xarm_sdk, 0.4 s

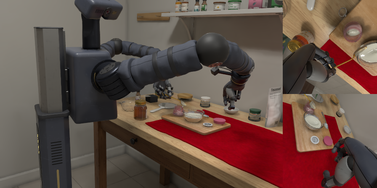R 573 -224 907, 0 0 -100, 47 88 0, 34, tips 16 13 110, 15 81 110, 6 44 74, -10 40 66, -22 39 60. L 460 76 897, -12 -86 -49, 27 -50 82, 0, tips 16 -38 124, 23 -49 123, 5 -49 122, -10 -40 66, -21 -39 60. Base. Camera -241 -1083 1230, 42 88 -23, 91 -42 2
right.set_servo_cartesian([573.2, -223.5, 906.9, -179.8, -0.2, 152.1])
right.set_gripper_position(300)
right.move_thumb(15.5, 13.1, 110.2)
right.move_index(15.4, 80.5, 110.5)
right.move_middle(6.0, 43.6, 74.4)
right.move_ring(-9.8, 40.0, 66.3)
right.move_little(-21.5, 38.9, 59.6)
left.set_servo_cartesian([460.3, 75.9, 897.3, 120.6, 17.1, 1.7])
left.set_gripper_position(0)
left.move_thumb(16.2, -37.8, 123.9)
left.move_index(23.5, -49.2, 122.6)
left.move_middle(4.9, -49.4, 121.6)
left.move_ring(-9.6, -40.3, 65.8)
left.move_little(-20.9, -38.7, 59.9)
base.move(0.0, 0.0, 0.0)

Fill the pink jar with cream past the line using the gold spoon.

right.set_servo_cartesian([572.7, -223.5, 907.3, -179.8, -0.2, 152.1])
right.set_gripper_position(298)
right.move_thumb(15.5, 13.0, 110.2)
right.move_index(15.2, 80.6, 110.3)
right.move_middle(6.0, 43.9, 74.7)
right.move_ring(-10.3, 40.4, 66.1)
right.move_little(-21.3, 38.9, 59.7)
left.set_servo_cartesian([468.5, 11.1, 877.2, 96.7, 28.6, 14.0])
left.set_gripper_position(3)
left.move_thumb(17.2, -62.4, 113.1)
left.move_index(19.8, -37.5, 116.6)
left.move_middle(5.1, -41.6, 117.6)
left.move_ring(-9.6, -40.5, 65.2)
left.move_little(-20.7, -38.6, 59.9)
